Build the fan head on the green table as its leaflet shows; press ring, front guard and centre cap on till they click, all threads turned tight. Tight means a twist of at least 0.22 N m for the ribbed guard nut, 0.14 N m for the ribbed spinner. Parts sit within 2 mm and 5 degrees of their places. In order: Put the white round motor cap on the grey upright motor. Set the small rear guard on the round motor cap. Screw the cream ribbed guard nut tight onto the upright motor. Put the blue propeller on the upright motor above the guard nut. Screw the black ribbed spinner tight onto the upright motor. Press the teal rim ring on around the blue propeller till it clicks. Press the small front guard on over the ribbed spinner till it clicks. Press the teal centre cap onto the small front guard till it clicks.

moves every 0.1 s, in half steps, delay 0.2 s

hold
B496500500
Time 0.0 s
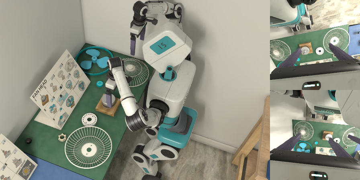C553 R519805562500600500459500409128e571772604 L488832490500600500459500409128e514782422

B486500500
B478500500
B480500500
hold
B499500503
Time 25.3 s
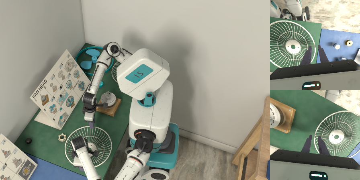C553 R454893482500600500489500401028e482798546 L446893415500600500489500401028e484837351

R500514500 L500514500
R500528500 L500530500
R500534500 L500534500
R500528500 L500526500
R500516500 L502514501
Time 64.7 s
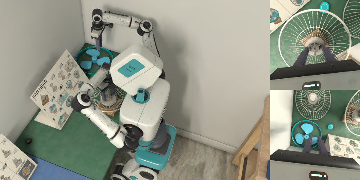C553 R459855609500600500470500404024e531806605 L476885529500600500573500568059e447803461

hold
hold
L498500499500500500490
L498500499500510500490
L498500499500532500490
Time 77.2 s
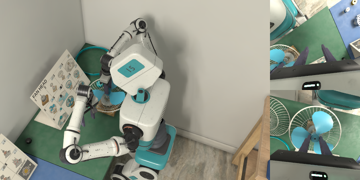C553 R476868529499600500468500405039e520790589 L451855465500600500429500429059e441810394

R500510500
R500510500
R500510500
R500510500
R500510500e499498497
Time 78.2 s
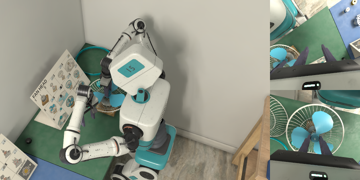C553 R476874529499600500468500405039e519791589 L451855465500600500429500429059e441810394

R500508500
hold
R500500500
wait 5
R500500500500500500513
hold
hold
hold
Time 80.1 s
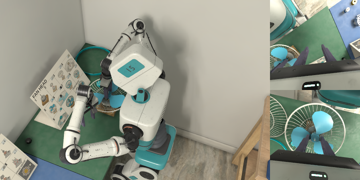C553 R476876529499600500468500405052e518791589 L451855465500600500429500429059e441810394

R500446500
R500456500
R500470500499500497500
R500484500
hold
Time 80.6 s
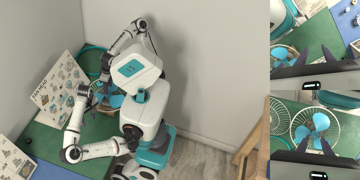C553 R476864529499600500468500405052e521789589 L451855465500600500429500429059e441810394

hold
hold
B499500497
B497500487
B494500473
R502500501 B491500460
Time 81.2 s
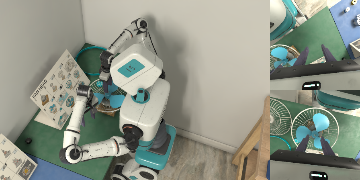C553 R476862529500600499467500405052e522789589 L451855465500600500429500429059e441810394

L501500503 B489501449
R502500501 B487501440
B486501433
R502500501 B485501429
B484501428
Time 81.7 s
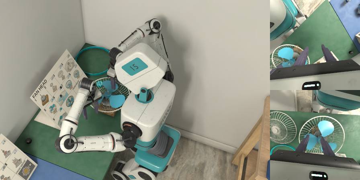C553 R490862536500600499452500412052e545789588 L455855477500600500419500442059e433810409

B484501430
B486501435
B488501442
B490500452
B492500463
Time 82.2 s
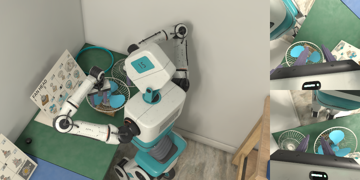C553 R516862543500600499431499428052e582789578 L466855495500600500406500466059e427810436

B495500476
L498500499 B498500490
R496500501
L498500499
R500500500
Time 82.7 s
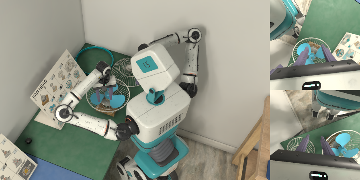C553 R527862544500600499422499437052e598789570 L472855503500600500402500478059e426810448

hold
hold
hold
R502494520 L475506492500484500495
R506488544 L451514483500464500500
R508482564 L429522473500448500500
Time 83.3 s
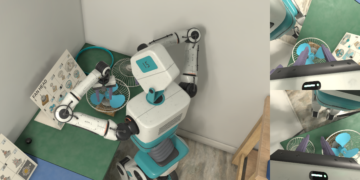C553 R527862544500600499422500437052e597789571 L472855503500600500403500478059e426810448

R509480577 L414526468500438500500
R510478582 L407526468500434500500e494534424
R509480579503500499500 L407526468500432500500
R506484561 L408526466499432502500
R503488539e504500499 L406526466499432502500
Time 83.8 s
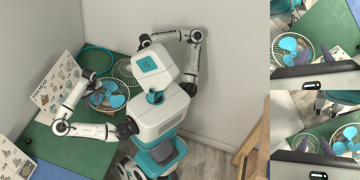C553 R529857562500600499422499437052e603794574 L452861495501600500425500434054e423819431

R502494520e501496496 L405526468499434502500
L407526468499434502500
L407526468499432502500
L407526468499432502500
L407526468499434502500
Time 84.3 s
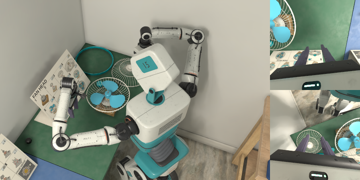C553 R530855571500600500422500437052e605795575 L426868486501600500481500402054e424828416

L407526468499434502500
L407526468501432503500
L405526469501432503500e502502494
L405526469499434502500e499498502
L407526470499434502500e497498509
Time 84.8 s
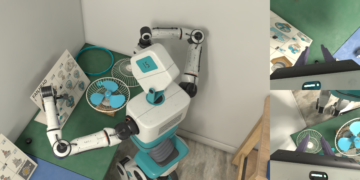C553 R530855571500600500422500437052e605795575 L403875478501600500539499408054e425833411

L407526470499434502500
L405524469501434503500
L407528470501432504500
L412534474499434504500
L432550481499448502500
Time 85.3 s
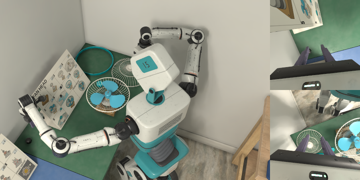C553 R530855571500600500422500437052e605795575 L374883467502600500590498456054e424832414

L457564489501464503500
L477560499501480504500
L492546504
L499524504
hold
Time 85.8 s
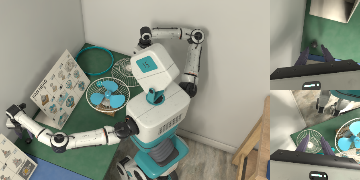C553 R530855571500600500422500437052e605795575 L359896462501600500600499498054e422835421

hold
L499514502500500500500
L499530502
L500534500
L500526500
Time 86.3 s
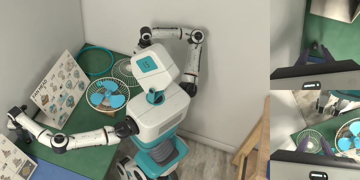C553 R530855571500600500422500437052e605795575 L359901462500600500600500499054e422836421

L500514500
L500504500
hold
L500500500500498500460
L500500500500498500460
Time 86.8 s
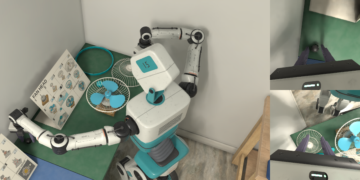C553 R530855571500600500422500437052e605795575 L359907462500600500600500499054e422838421

L500500500500500500460
L500500500500500500460
L500500500500500500466
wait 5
L500472500
L500440500500498500500
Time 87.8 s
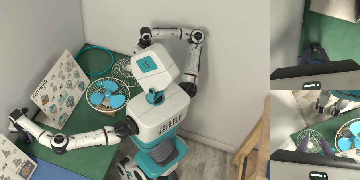C553 R530855571500600500422500437052e605795575 L359907462500600500600500499034e422838421

L504412501500490500500
L513402506500484500500e501466504
L537418521500474500500
L564440537499466497500
L578462544499464497500
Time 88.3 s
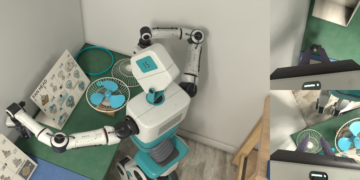C553 R530855571500600500422500437052e605795575 L360890463500600501600500506034e422833421

L583476548501462498500
L587484549501462498500
L587486549501462498500
L587484549501462498500
L589484550501462496500
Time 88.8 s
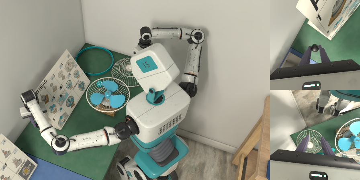C553 R530855571500600500422500437052e605795575 L380879475499600500592501540034e424831416

L588486551501462498500e497486514
L588486551501462498500e497480520
L589484550501462498500
L589486550501462498500
L589486550501462498500
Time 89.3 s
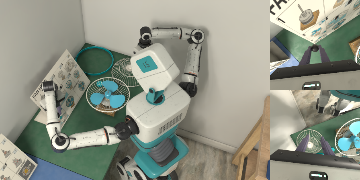C553 R530855571500600500422500437052e605795575 L404874488499600500571501570034e423828419

L589486550501462496500
L586484551501462496500
L586484551501462498500e501464551
L587484549500462500500
L587484549500462500500
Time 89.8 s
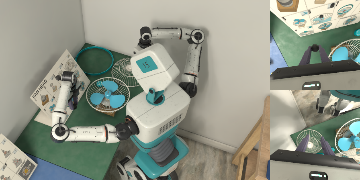C553 R530855571500600500422500437052e605795574 L429870502500600500541500591034e422823430

L587484549501462498500
L587484549501462498500
L585484548501462498500
L584484550501462498500e530458567
L585484548501462498500
